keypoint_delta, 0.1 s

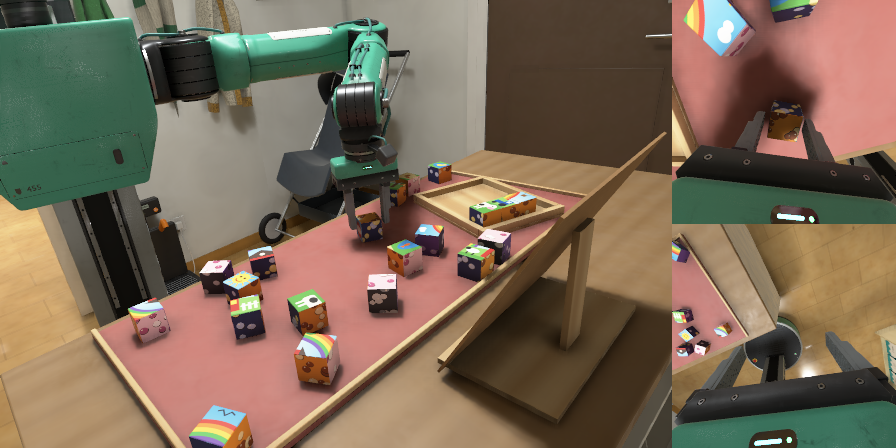R -501 55 373, 0 100 0, -89 0 -46, 110. L 23 340 772, 1 100 1, -98 1 -22, 52. Base. Camera 385, -4 41 91, 99 11 0

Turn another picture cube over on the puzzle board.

R500500500500500500500500500 L500500500517500503484500496 B500500500
